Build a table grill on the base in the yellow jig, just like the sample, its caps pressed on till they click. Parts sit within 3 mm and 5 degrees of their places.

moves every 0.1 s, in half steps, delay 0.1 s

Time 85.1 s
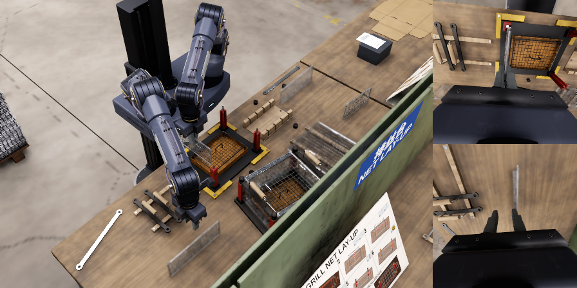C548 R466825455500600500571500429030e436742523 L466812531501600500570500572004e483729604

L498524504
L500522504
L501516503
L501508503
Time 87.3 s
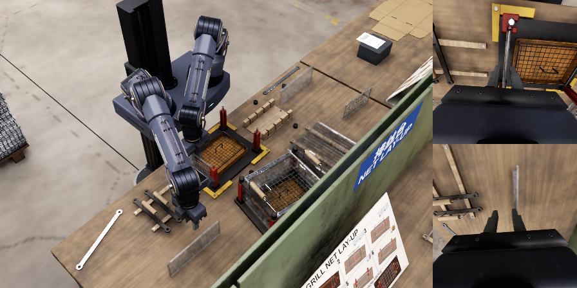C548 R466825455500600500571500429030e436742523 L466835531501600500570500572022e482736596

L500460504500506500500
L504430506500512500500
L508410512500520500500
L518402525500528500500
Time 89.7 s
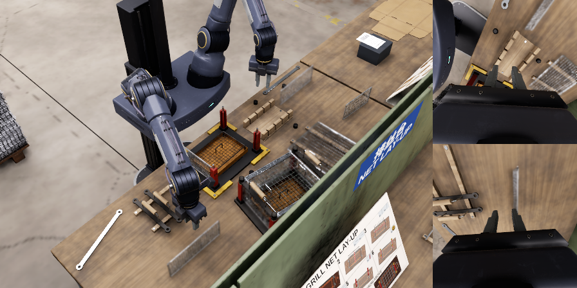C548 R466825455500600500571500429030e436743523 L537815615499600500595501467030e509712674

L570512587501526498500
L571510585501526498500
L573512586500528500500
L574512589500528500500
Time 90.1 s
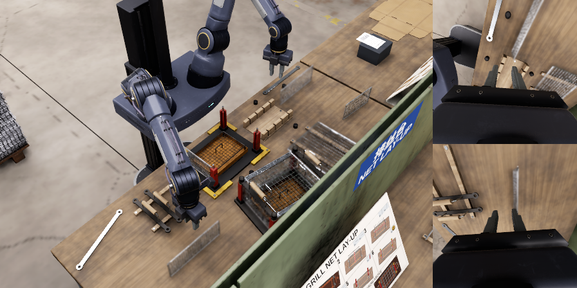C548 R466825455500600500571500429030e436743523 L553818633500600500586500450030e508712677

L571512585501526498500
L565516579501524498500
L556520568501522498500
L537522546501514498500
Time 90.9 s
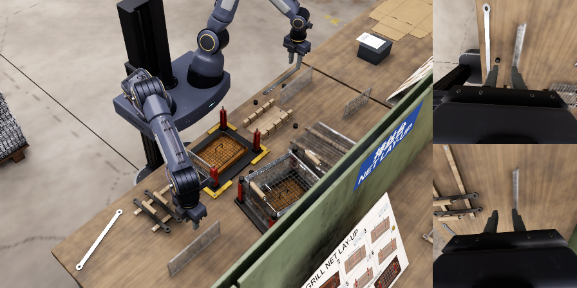C548 R466825455500600500571500429030e436743523 L572825655500600500572500430030e516714674

L497500501
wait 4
L497498501
hold
L498498499
hold
hold
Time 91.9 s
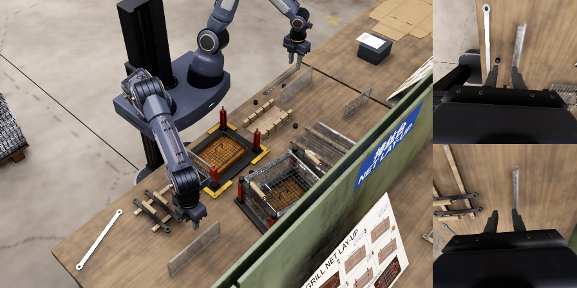C548 R466825455500600500571500429030e436743523 L571825655500600500572500430030e515714674

hold
L507506494
L515516485
L525534476
L528548473
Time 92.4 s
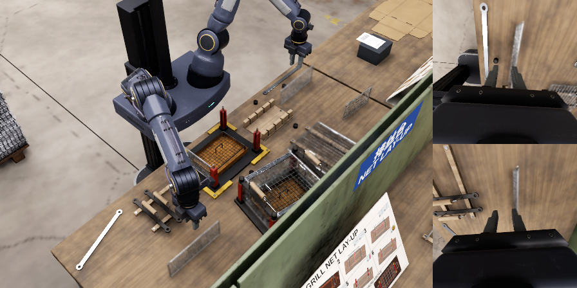C548 R466825455500600500571500429030e436743523 L574827653500600500572500430030e521716671

L521560481
L510562491
L503548499
L500530500
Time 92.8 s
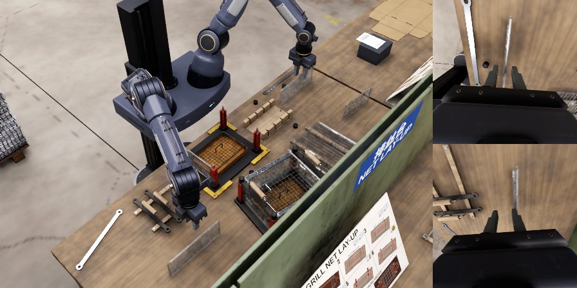C548 R466825455500600500571500429030e436743523 L578838649500600500572500430030e529721666

L497512501
L497502501
hold
L499498502500500500470
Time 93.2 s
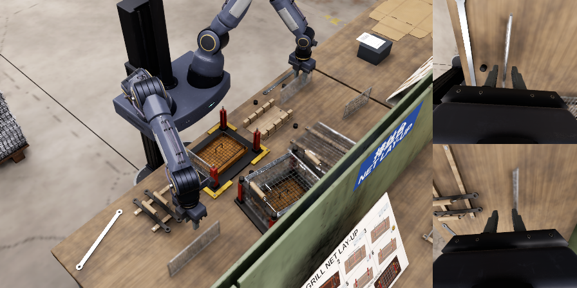C548 R466825455500600500571500429030e436742523 L578843649500600500572500430030e532722665

hold
hold
hold
hold
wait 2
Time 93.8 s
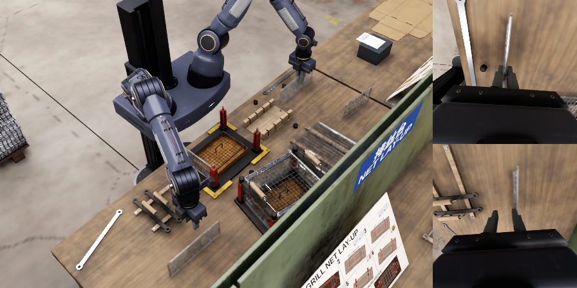C548 R466825455500600500571500429030e436743523 L578843649500600500572500430004e532722665

hold
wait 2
L497484501
L498466499
L493440497
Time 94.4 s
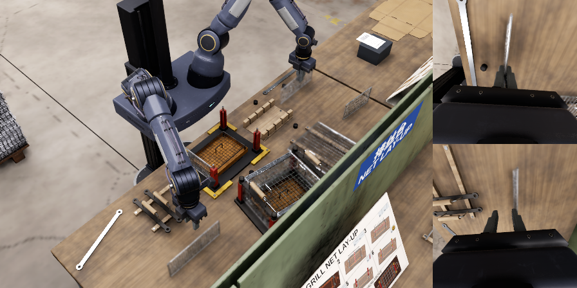C548 R466825455500600500571500429030e436743523 L578840649500600500572500430004e530721666

L486418492
L473406482499502502500
L461406473
L445418460
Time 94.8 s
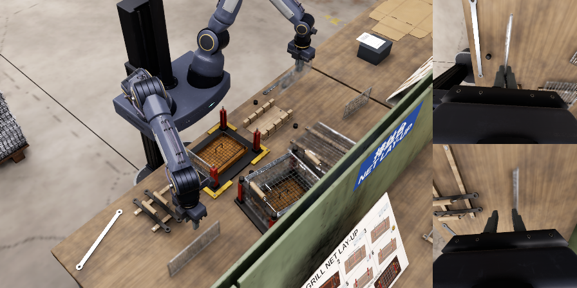C548 R466825455500600500571500429030e436743523 L573821645500600500571500430004e517715672

L430434450500500500500
L420454441
L416470437
L410478435499502502500
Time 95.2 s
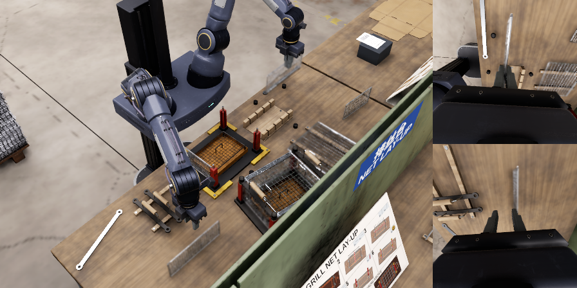C548 R466825455500600500571500429030e436743523 L557810633500600500571500430004e507712679

L408482434
L409484432
L410486435
L408486434
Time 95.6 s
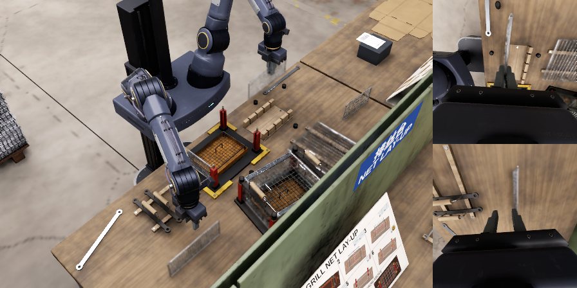C548 R466825455500600500571500429030e436743523 L537807618500600500570500429004e505712680

L411486433
L409486432
L407486432
L410486435497502501500
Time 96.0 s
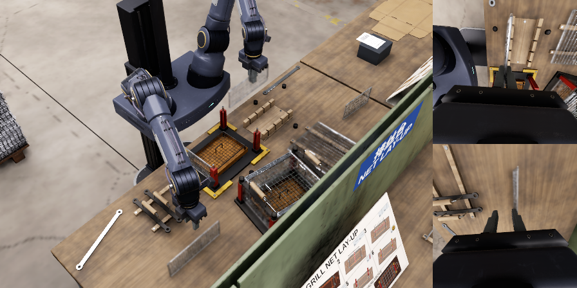C548 R466825455500600500571500429030e436743523 L518804603500600500571500429004e508711673

L408486434
L411484433
L411484433
L410486435e491498423
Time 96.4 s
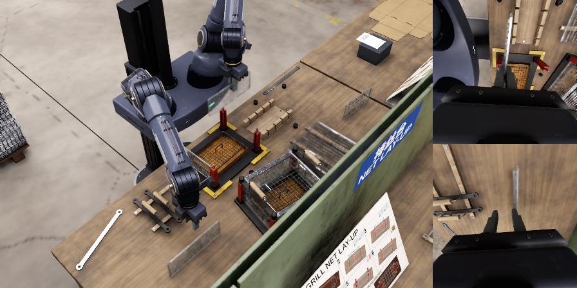C548 R466825455500600500571500429030e436743523 L499801589500600500570500429004e509711660

L408488434500502500500
L415492439
L423502445
L441514459499498502500
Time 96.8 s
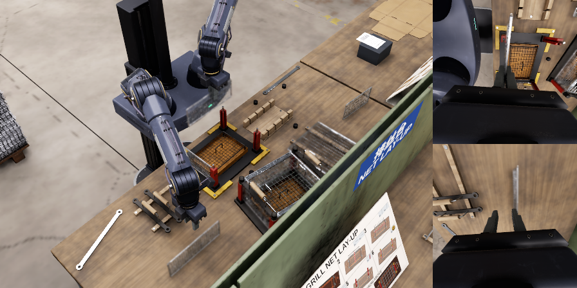C548 R466825455500600500571500429030e436742523 L480800575501600500569500428004e505711643

L463522474
L483522489497498501500
L494516498497498501500
hold
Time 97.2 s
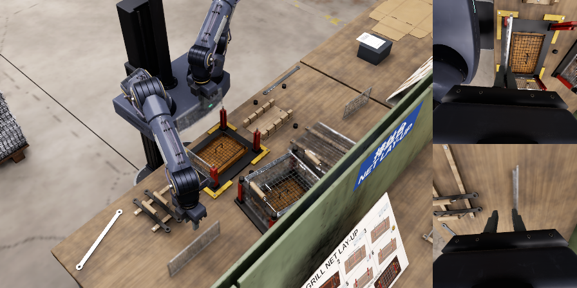C548 R466825455500600500571500429030e436742523 L475805571500600500571500429004e504713636

L501500503
hold
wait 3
L502498505
hold
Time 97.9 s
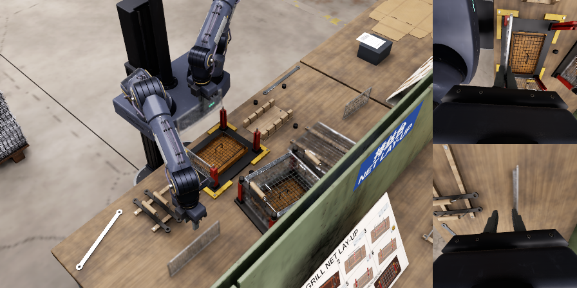C548 R466825455500600500571500429030e436742523 L475805571500600500571500429004e504713636

hold
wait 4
L499500502500498500500
L499504502
L500510500500498500500
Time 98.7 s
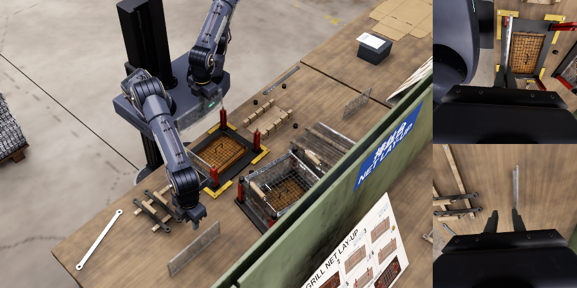C548 R466825455500600500571500429030e436742523 L475805571500600500571500430004e504713636

L500516500
L499520502500498500500
L499524502
L499524502
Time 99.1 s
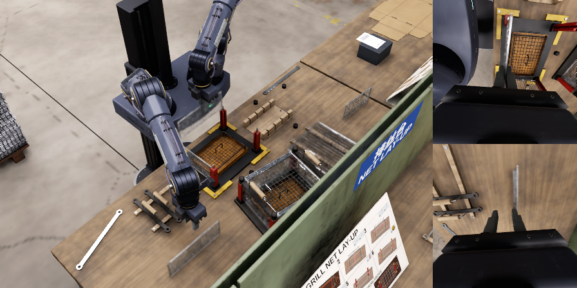C548 R466825455500600500571500429030e436742523 L475809571500600500572500431004e503714633

L501524503
L501524503
L500522504
L500516504
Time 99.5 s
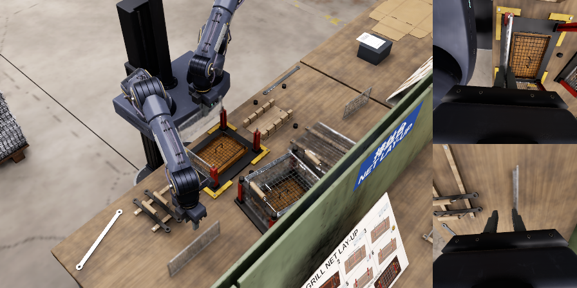C548 R466825455500600500571500429030e436742523 L475815570500600500572500431004e503715630

L499510502
L499504502
hold
hold
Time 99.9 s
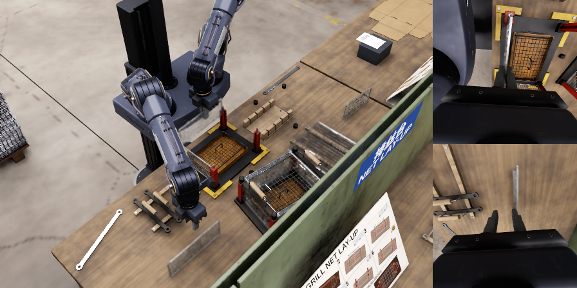C548 R466825455500600500571500429030e436742523 L475817571500600500572500431004e503715629

R507504494 L499512502
R513514484 L499528502
R519534475498502499500 L501546503
R522550472 L501560503
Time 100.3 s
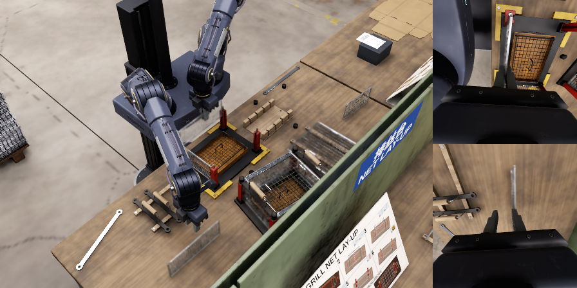C548 R468827452500600500570500429030e439748520 L475822570500600500572500431004e503717626

R517560479 L501560503
R510560491 L500550504
R503546499 L498534504
R501526503 L498518504
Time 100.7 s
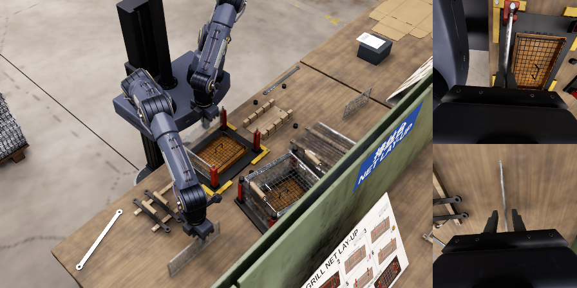C548 R471840448500600500570500428030e441757516 L475834570500600500572500431004e502720619

hold
R501500503
L501500503
R499498502499500502470 L501502503500500500518
hold
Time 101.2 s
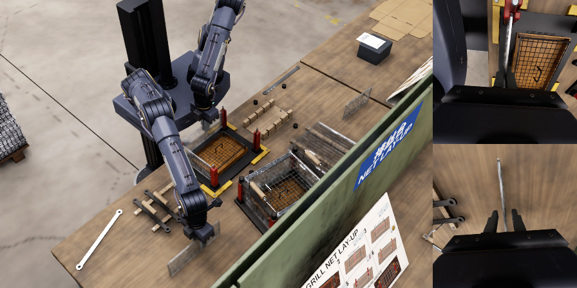C548 R471843448501600500570499428030e442758516 L475835570500600500572500431004e502720618

R501498503500500500500
hold
hold
R498496504
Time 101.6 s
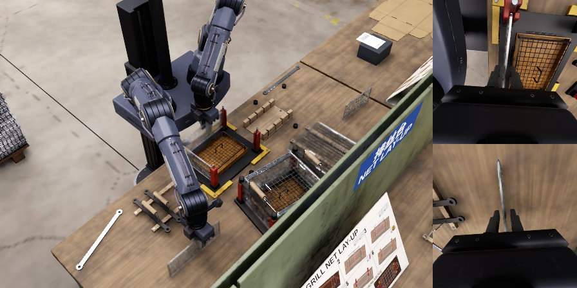C548 R471843448500600500570500428016e442758516 L475836570500600500572500431022e502720618

hold
hold
hold
hold
R501480503 L499484502500496500500
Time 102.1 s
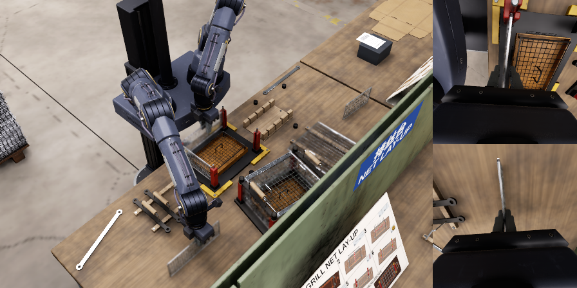C548 R471843448500600500570500428004e442758516 L475836571500600500572500431022e502720618

R501460503 L501466503500492500500
R500428504 L502446505498482499500
R500404506 L507436505498472499500
R504388512500498500500 L511434505500464500500
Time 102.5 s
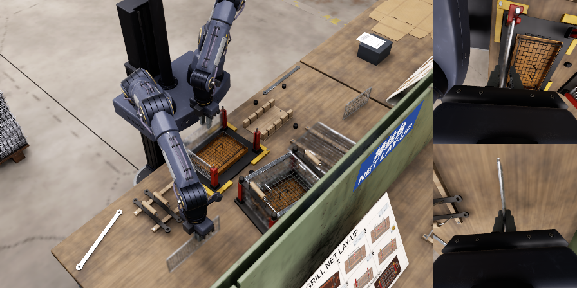C548 R471829448500600500570499428004e441752519 L476826571500600500581499441022e502716625

R508390523 L517440507500462500500
R514398540 L524446510500462500500
R521410559499498502500 L530454512500462500508
R530430579 L538462513500462500500
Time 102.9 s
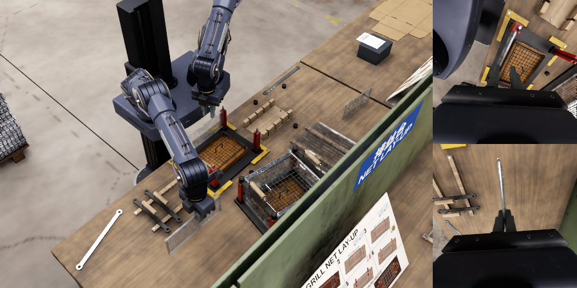C548 R474808456500600499571499430004e440740526 L481814572500600500594500466022e502713635

R536452592500498500500 L543470516500462500500
R539470600 L551478519500462500500
R543482606 L556484521500462500500
R542490608502498501500 L563492521500462500500
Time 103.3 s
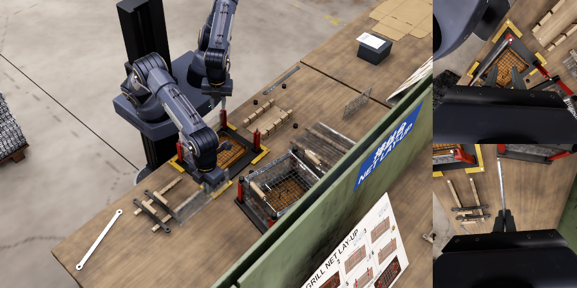C548 R483801476500600499572499430004e438727539 L491809576500600500600500494030e504711643

R542492608 L569498522500462500500
R541492605 L571502523500462500500
R541492605500498500500 L573504523500462500500
R540492607 L574506524500462500500
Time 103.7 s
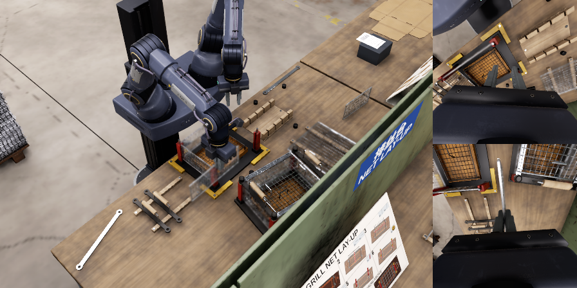C548 R492800499500600500572500431004e436719550 L507809580500600500597500523030e507711648

R542494608 L576508527500462500500
R541494605 L574508526501462498500
R539494605500498500500 L574506524501464498500
R539496605 L577506523500462500500
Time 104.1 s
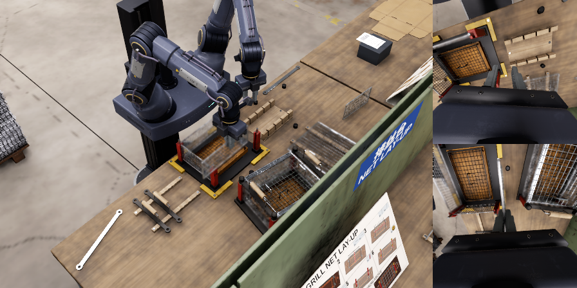C548 R501799522500600499573500432004e436715559 L523811585500600500587500549030e510711651

R537502595 L574506524498462499500
R529518577 L575506522499462497500
R519528553 L574506524501462498500
R508526527502502501500 L574506524500462500500
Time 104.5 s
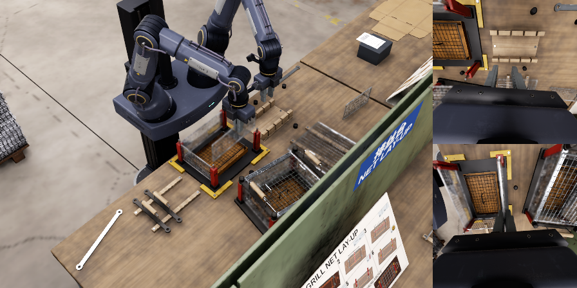C548 R507803538500600499573500432004e439715564 L540813590500600500569500572030e513712651

R501518509500504500500 L574506524500462500500
R497510501 L575506522500462500500
L573506523501462498500
L574506524501462498500
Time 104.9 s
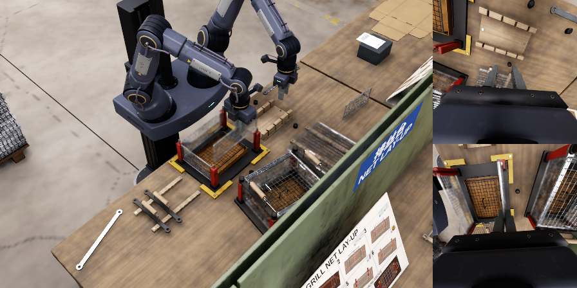C548 R508806540500600499572500431004e440715564 L556814595500600500546500589030e517714649

L573506523498462499500
L574506524500462500500
L574504524500462500500
L575506522501462498500
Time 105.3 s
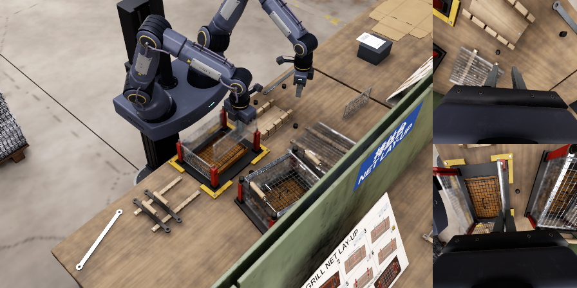C548 R508805540500600499572500431004e440715564 L573816600499600500519500598030e523718646

L575506522501462498500
L574506524500462500500
L573506523498462499500
L573506523499462497500
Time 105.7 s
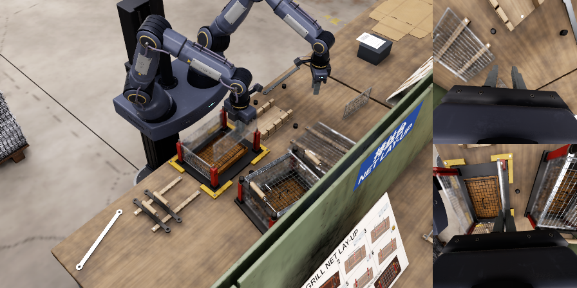C548 R508805539500600499572500431004e440715564 L587817605499600500494500600030e528722643

L573506523501462498500
L574506524500462500500
L575506522500462500500
L573506523501462498500
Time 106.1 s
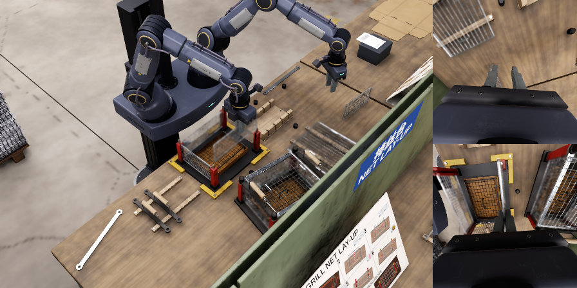C548 R508805540500600499572500431004e440715564 L606819610499600500462500593030e539731638

L573506523501462498500
L567510521498466499500
L560516518498470499500
L540518514500480500500
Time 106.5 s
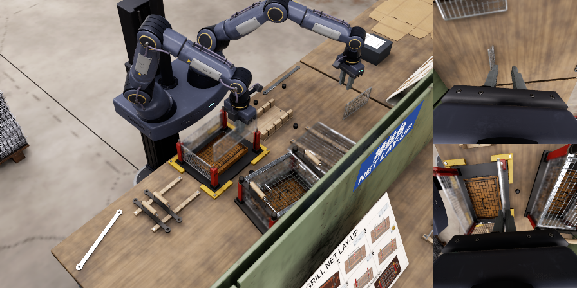C548 R508805540500600499572500431004e440715564 L621822615499600500440500580030e548743636

L518518508501488498500
L506510502
hold
hold
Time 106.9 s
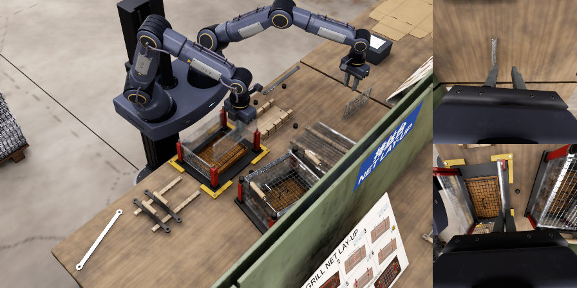C548 R508805540500600499572500431004e440715564 L624825615500600500436500577030e550746636

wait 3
R496498498 L494496498
R494498498
hold
hold
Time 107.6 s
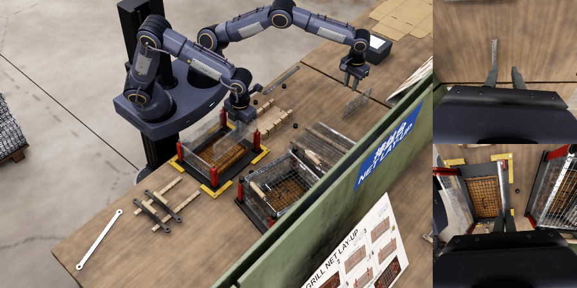C548 R507805539500600499572500431004e440715564 L624824615500600500436500577030e550746635

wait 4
R497502501
R499508502502500501500
R499516502
R500522500
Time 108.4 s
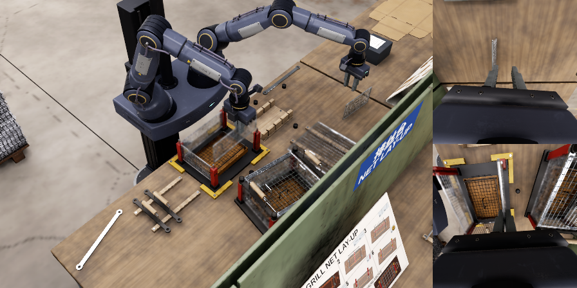C548 R508807539499600500572501431004e441715563 L624824615500600500436500577030e550746635

R497526501501500498500
R497524501
R497524501
R497526501
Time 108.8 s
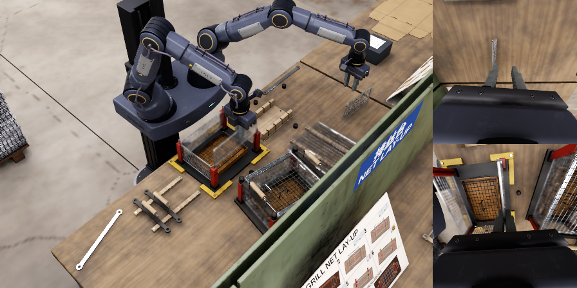C548 R508813539500600501572500431004e443716563 L624824615500600500436500577030e550746635

R496522500
R498514499
R497508501
hold
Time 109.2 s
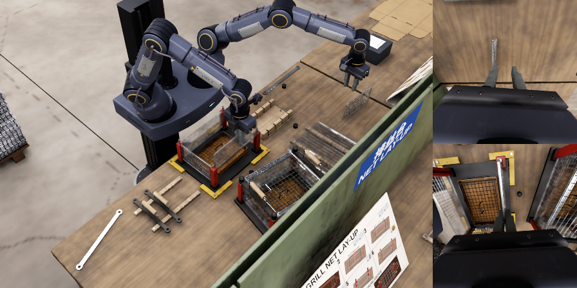C548 R508817539500600501572501431004e445717562 L624824615500600500436500577030e550746635

R496498500
hold
hold
hold
R498510499 L503506493
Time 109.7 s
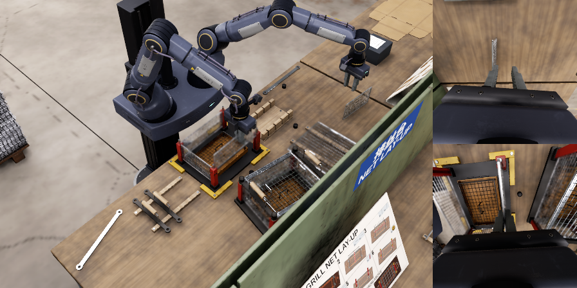C548 R508817540500600501572500431004e445717562 L624824615500600500436500577030e550746635

R498526499 L511516483
R497548501 L520534473
R497562501 L523550471
R497560501 L517560479
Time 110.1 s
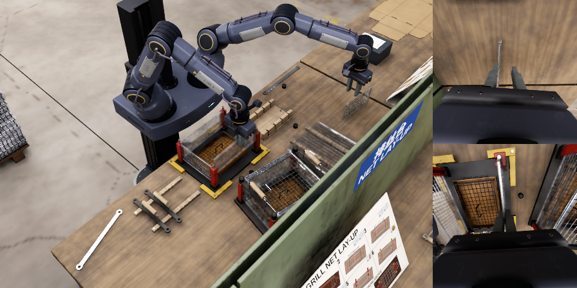C548 R508827539500600501572501431004e449720561 L628832610500600500436500577030e554755632

R497550501 L506562490
R497532501 L500546496
R497518501 L498528499500498500500
L497510501
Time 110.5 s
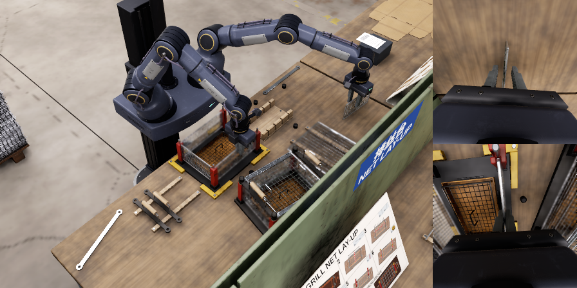C548 R508835540500600501572500431004e454723560 L629842609500600500435500576030e557762631

hold
hold
R496500498500500500518 L497498501500500500470
hold
hold
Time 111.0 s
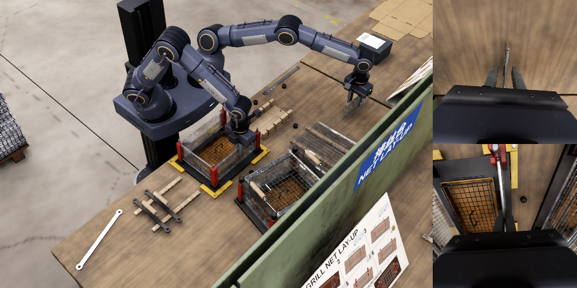C548 R508835540500600500572500431004e454723560 L629843609500600500435500576030e557762631

hold
R497500501
R497500501
hold
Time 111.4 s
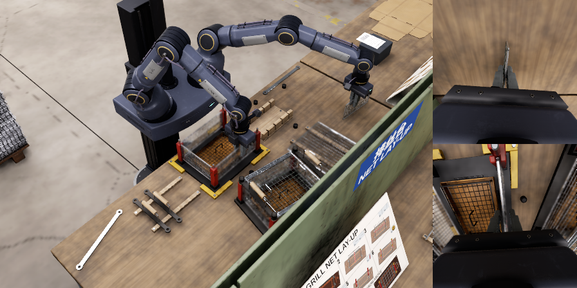C548 R508835539500600500572501431022e454723560 L629843609499600500435500576004e557762631

hold
hold
hold
R497480501 L496484500500504500500
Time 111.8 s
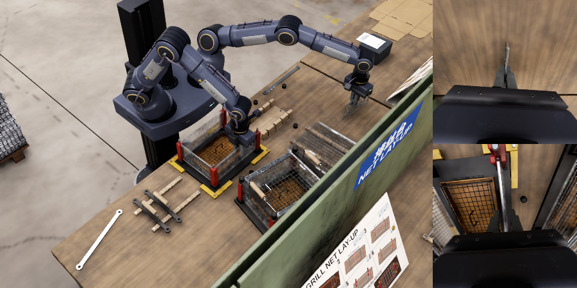C548 R508835539500600500572501431022e454723560 L629843609500600500435500576004e557762631

R494460498500498500500 L490468498500508500500
R486432492501496498500e455478499 L473448493499514497500
R471414486501494498514e438472498 L453438489501522498500
R449416472500494500500e428470496 L427442483500530500500
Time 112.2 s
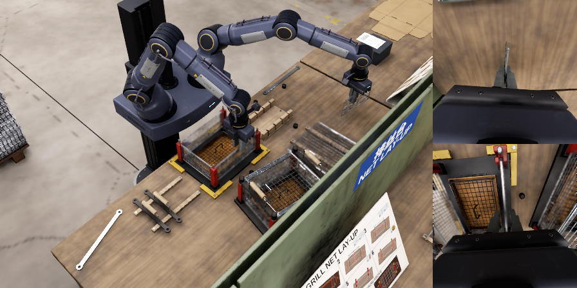C548 R505822538501600501574500433022e444718560 L624834607500600500444500583004e552752631

R432438461499492502500 L409456480500534500500
R417464451500492500500 L395464476500534500500
R405488446500492500500 L391468475502534501500
R400504444500494500500 L389472476502534501500
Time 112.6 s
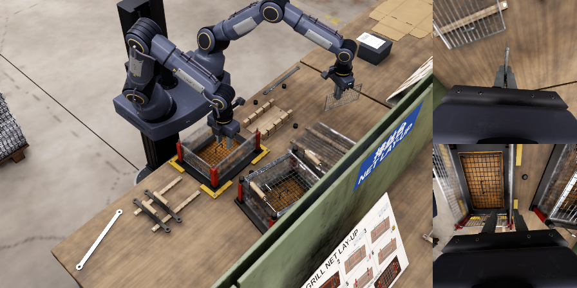C548 R488814528500600500578500437036e429714558 L603826602500600500466500594004e539734633

R400512444500494500500 L389472476500534500500
R402516444500494500500 L391472475500532500500
R402516444499494502500 L390472474502534501500
R400516444499494502500 L390472474502534501500
